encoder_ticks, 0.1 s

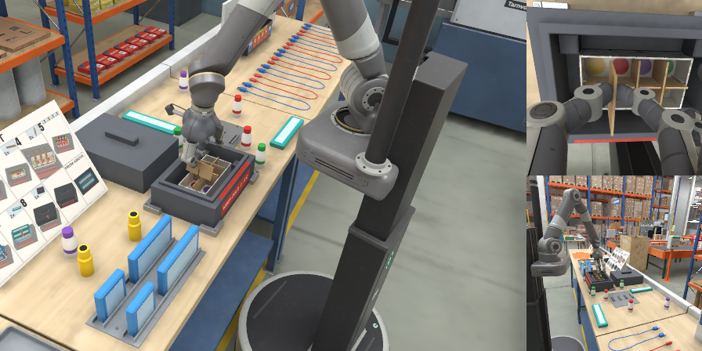R joints -46 24 -2 127 -23 30 127, 402 278 148, 14 -5 -99, 21 -97 8, 0, tips 0 -12 175, 30 95 176, 0 9 178, -30 96 176. Torso joints 905. Base. Camera -308 1117 965, 39 -69 -61, -81 -57 12
1525,2325,2021,3488,1788,2392,3494,0,0,-12,175,30,95,176,0,9,178,-30,96,176,905,0,0,2048

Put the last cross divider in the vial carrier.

1520,2328,2018,3488,1784,2393,3498,0,0,-3,171,30,94,176,0,-5,172,-30,95,176,905,0,0,2048
